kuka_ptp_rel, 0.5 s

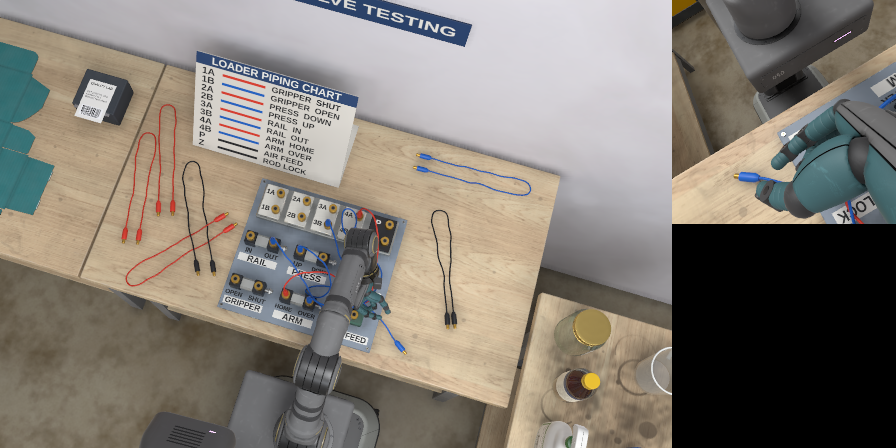R joints 0 22 -2 89 -18 101 -107, 382 -100 142, -20 -80 -57, -57 57 -59, 6, tips 13 26 104, 13 53 105, 6 36 62. Torso joints 496. Base. Camera 31 -60 1957, 28 7 -96, 29 -96 2

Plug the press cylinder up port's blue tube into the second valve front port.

PTP_REL {A1 5.92, A2 15.22, A3 1.76, A4 -5.36, A5 2.18, A6 5.46, A7 -20.58}
GRIP(6.0)
